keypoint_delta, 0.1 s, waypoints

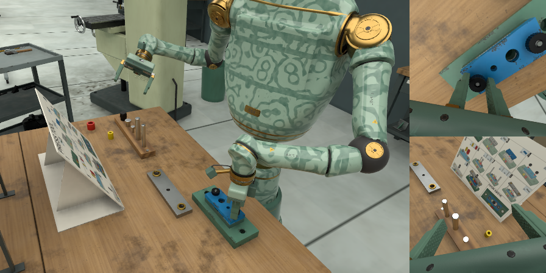R -254 461 1107, -22 57 -79, -93 -37 0, 110. L 141 629 626, 0 100 0, 29 0 96, 28. Base. Camera 699, 4 52 85, 100 -8 0

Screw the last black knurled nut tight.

R500501500 L500500500476501509524501494 B500500500
